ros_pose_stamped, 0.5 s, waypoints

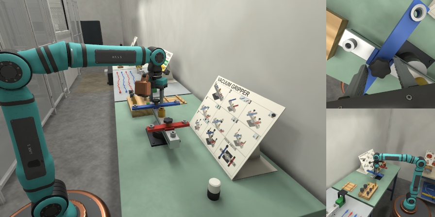R 629 -67 147, 0 1 -100, 37 -93 -1, 51. Camera 90 -813 513, 56 72 -41, 78 -62 -2
pose: {position: {x: 0.6290, y: -0.0675, z: 0.1474}, orientation: {x: -0.982, y: -0.191, z: -0.001, w: 0.003}}
gripper: {position: 0.0515}

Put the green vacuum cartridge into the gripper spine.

pose: {position: {x: 0.6424, y: -0.0280, z: 0.1830}, orientation: {x: -0.945, y: -0.328, z: 0.000, w: 0.001}}
